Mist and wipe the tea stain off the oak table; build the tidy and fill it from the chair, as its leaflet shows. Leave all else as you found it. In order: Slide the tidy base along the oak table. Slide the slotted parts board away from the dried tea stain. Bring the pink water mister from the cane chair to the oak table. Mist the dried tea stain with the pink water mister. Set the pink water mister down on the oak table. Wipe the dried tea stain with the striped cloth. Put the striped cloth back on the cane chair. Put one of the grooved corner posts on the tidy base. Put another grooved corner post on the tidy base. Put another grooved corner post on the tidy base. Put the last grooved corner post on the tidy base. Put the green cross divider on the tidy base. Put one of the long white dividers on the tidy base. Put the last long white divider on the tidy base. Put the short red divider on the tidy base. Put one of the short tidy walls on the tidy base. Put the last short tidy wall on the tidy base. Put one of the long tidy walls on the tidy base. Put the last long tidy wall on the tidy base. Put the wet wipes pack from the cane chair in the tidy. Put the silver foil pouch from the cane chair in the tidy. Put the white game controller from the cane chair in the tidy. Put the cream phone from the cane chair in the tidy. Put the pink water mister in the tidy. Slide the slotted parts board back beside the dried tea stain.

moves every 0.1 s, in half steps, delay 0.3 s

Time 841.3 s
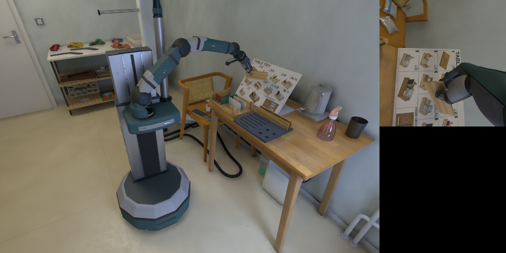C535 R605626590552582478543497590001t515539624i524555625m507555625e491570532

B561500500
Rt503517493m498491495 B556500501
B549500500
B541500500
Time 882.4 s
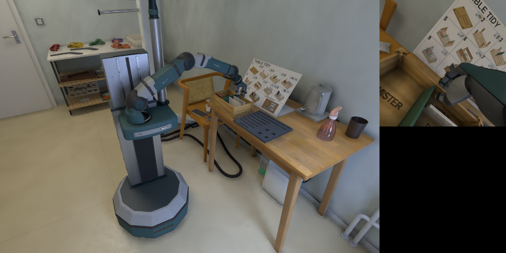C535 R589668589496600500588504548009t515535624i524559625m507559625e495586530

hold
hold
R500476500t501494500i500506500m500506500
R500450496t501482500i500518500m500518500
R506428482500502500500t500471500i500527500m500524500
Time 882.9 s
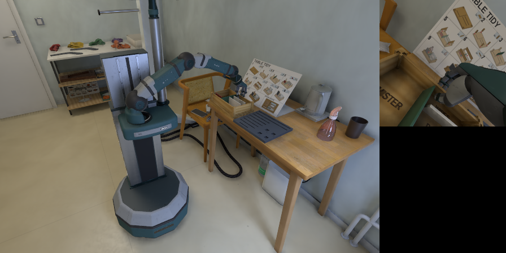C535 R589668589496600500588504548012t515533624i524560625m506560625e495586530

R512428462500506500500t500465500i500535500m500529501
R523450432500512500500t500471499i500529499m500530500
R533478406500516500500t500482498
R537496394500518500500
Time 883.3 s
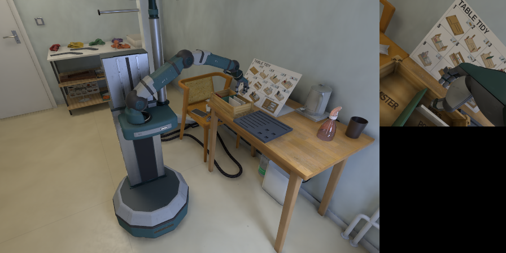C535 R590655585496600500589504546066t515506625i524588626m507585626e493581527

R537498392500518500500
R535498390500518500500
R535496388500518500500
R531498388500518500500
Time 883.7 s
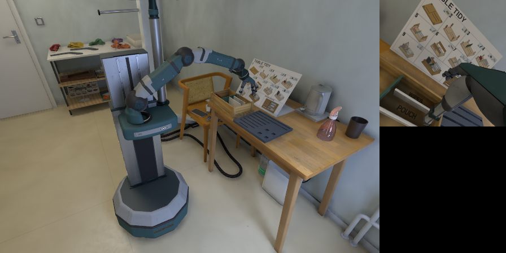C535 R596653568496600501593504536096t515488623i524605624m507606626e494577521

R527496386500518500500
R523496386500518500500
R519496384500518500500
R515496384500518500500
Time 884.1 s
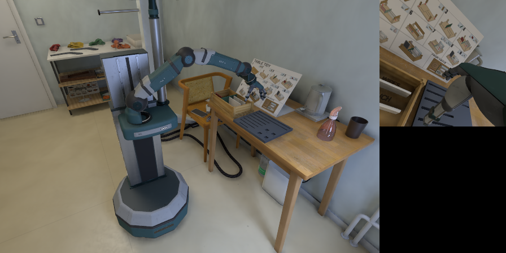C535 R604652542496600502597503522096t515488623i524605624m507606626e496575509

R511496382500520500500
R507498382500520500500
R503498382500518498500
R499496384500518498500
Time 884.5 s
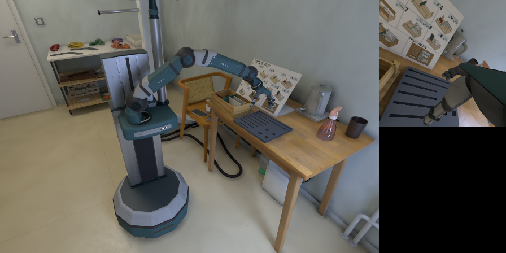C535 R607651519496600503600503509096t515488623i524605624m507606626e496573500

R495496382500518500500
R493496382500520500500
R489498382500520500500
R483496384500518500500
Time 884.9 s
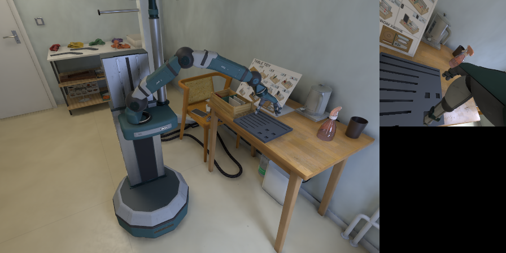C535 R607651495497600503600503495096t515488623i524605624m507606626e495571492

R479496384500518500500
R475496384500518500500
R473498386500518500500
R469496388500520500500
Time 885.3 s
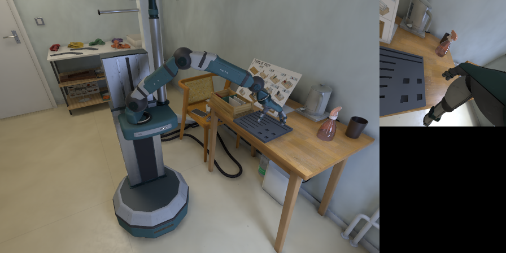C535 R604650472498600504598503481096t515488623i524605624m507606626e493569483

R465496388500520500500
R461496388500518500500
R457498390500518500500
R453498393500520500500
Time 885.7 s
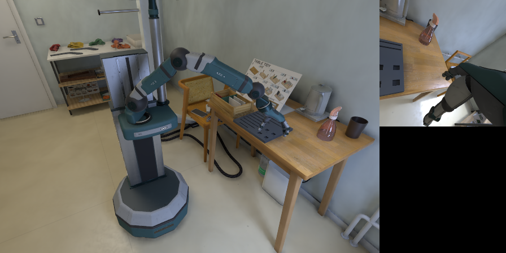C535 R598649449499600505595503467096t515488623i524605624m507606626e490567475

R449496395500520500500
R447496395500520498500
R447496403498518500500
R463498438500510500500
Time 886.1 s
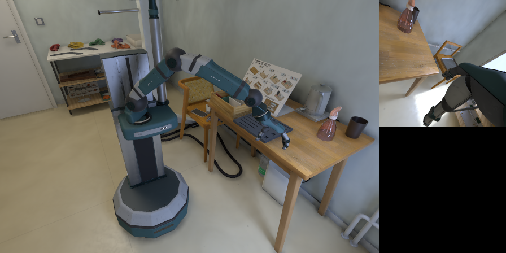C535 R589649427500600505589503455096t515488623i524605624m507606626e485566468

R486498474
R498500494
R498500496500500500500
R494500492
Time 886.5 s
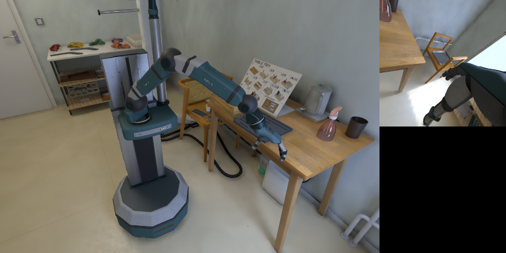C535 R582648414500600505585502447096t515488623i524605624m507606626e482565464

R474498462500508500500
R451498429500516500500
R435496409500520498500
R431496409500520500500
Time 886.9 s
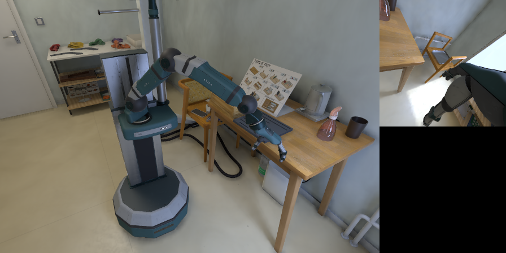C535 R581648413500600505584502446096t515488623i524605624m507606626e482565463

R427496411500520500500
R421498411500520500500
R417498415500520500500
R415496417500520500500
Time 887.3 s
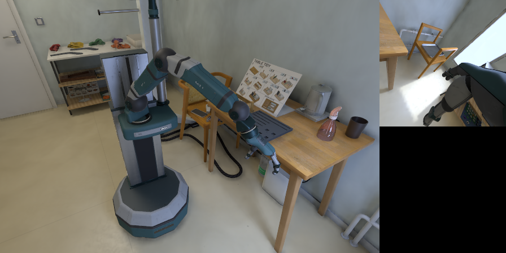C535 R568648395502600505576502435096t515488623i524605624m507606626e477564458

R413496421498520500500
R411498423500520500500
R409498427500520500500
R405496429500520500500
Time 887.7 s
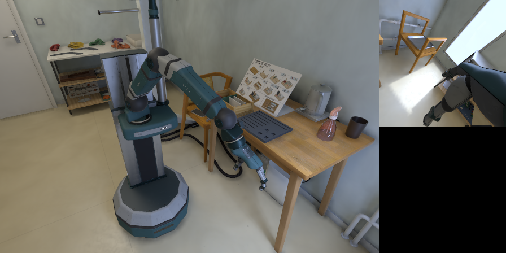C535 R552647378503600505566502425096t515488623i524605624m507606626e471562453

R401496433498520500500
R399496437500520500500
R397498441500520500500
R397496443500520500500
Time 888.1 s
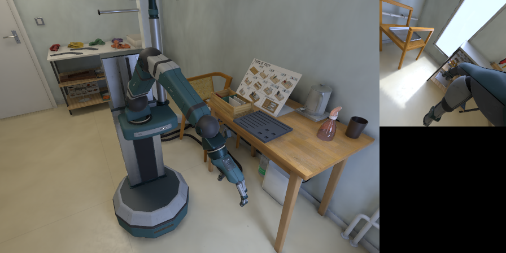C535 R533647363504600504554501416096t515488623i524605624m507606626e464561449

R393496449500520500500
R391496451500520500500
R391496455498520500500
R390498459500520500500
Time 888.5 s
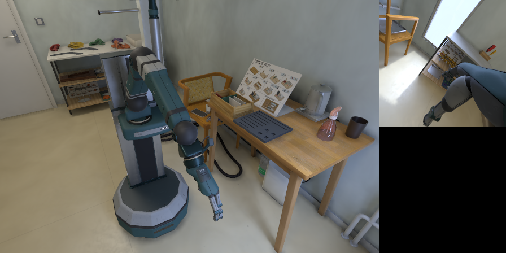C535 R510646350505600503539501408096t515488623i524605624m507606626e454559445

R388498465500520500500
R386496469500520500500
R384496473500520500500
R384496475500520500500
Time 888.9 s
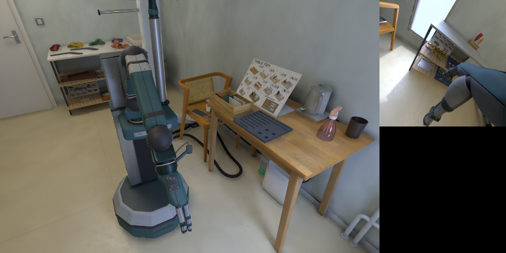C535 R491645342506600503527501404096t515488623i524605624m507606626e449558444

R384498481500520500500
R384498485500520500500
R382496489500522500500
R382496493500522500500
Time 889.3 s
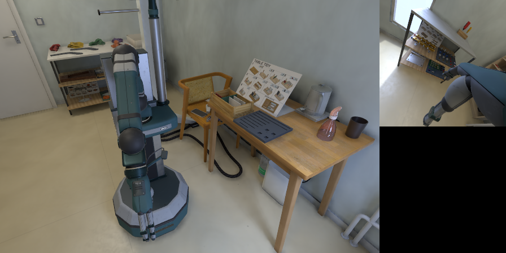C535 R468645337506600501512501401096t515488623i524605624m507606626e441557443

R382496499498522500500
R382496503498520500500
R382496505500520500500
R380498509500522500500
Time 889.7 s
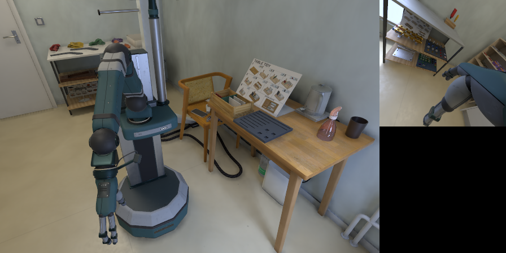C535 R444644335507600500497501400096t515488623i524605624m507606626e434555444

R380498509500522500500
R390496509500520500500
R428498507
R470500504500504502500
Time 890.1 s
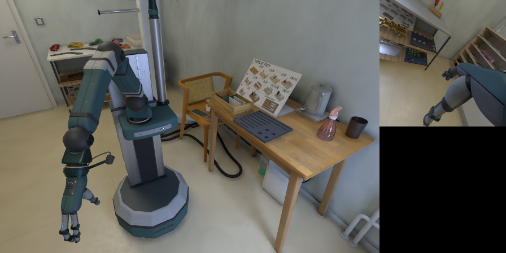C535 R417643337507600498479500402096t515488623i524605624m507606626e425554446

hold
hold
hold
hold
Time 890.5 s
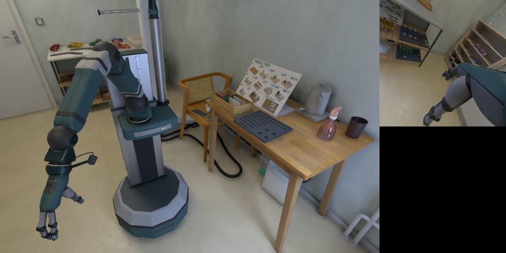C535 R408643337507600498474500403096t515488623i524605624m507606626e422554446

B498500501
B492500504
B482500509
B473500514
B464499518
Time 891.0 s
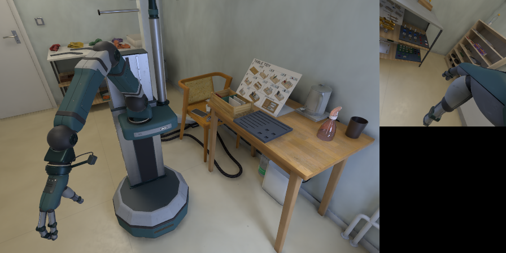C535 R408643338507600498474500403096t515488623i524605624m507606626e422554447

B456499522
B448499525
R500498502 B442499527
B436498532
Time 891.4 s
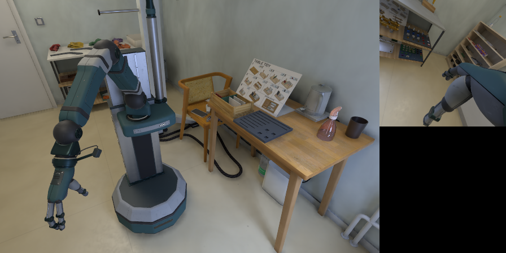C535 R410643346507600499478500402096t515488623i524605624m507606626e420554456

B432498535
B429498535
R500498500500500500500 B428498535
B428498537
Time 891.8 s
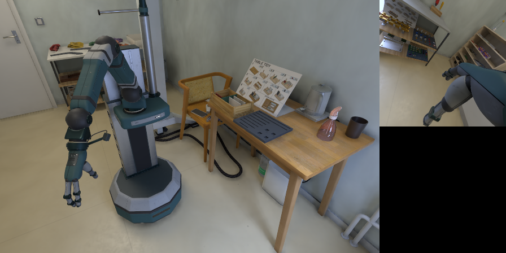C535 R412643367507600499486500401096t515488623i524605624m507606626e413554477

B428497537
B430498535
B434498532
R500502498 B439498530
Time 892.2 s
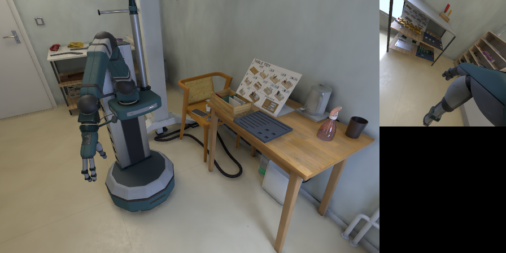C535 R413643396507600500498500400096t515488623i524605624m507606626e399554508

B445498528
B451499523
B459499519
B467499517
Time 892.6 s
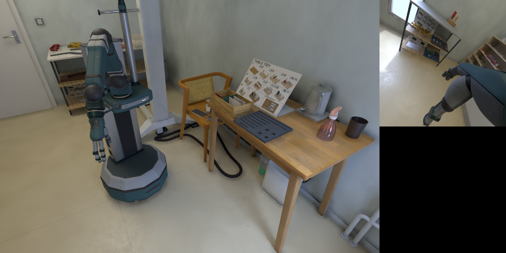C535 R411643420507600500508500400096t515488623i524605624m507606626e387554529

R500500500 B477499512
B486500506
hold
R500502498 B500500504
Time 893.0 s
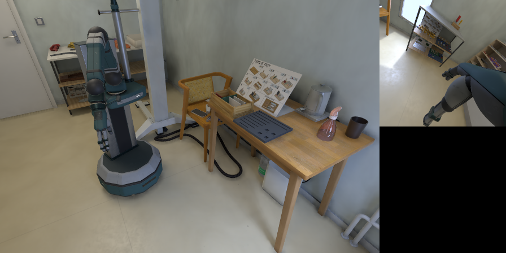C535 R409643434507600501513500401096t515488623i524605624m507606626e379554540

B503500509
B504500515
B505500520
R502500500 B506500525
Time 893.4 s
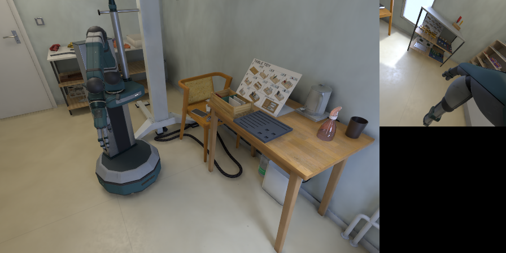C535 R407643435507600501514500401096t515488623i524605624m507606626e378554541

B507500529
B508500534
B510500539
B511500544
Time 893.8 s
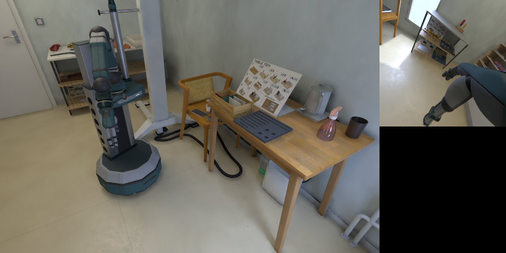C535 R419643437507600501520500402096t515488623i524605624m507606626e384554541

R502500500 B512500548
B513500552
B515500556
B516501561
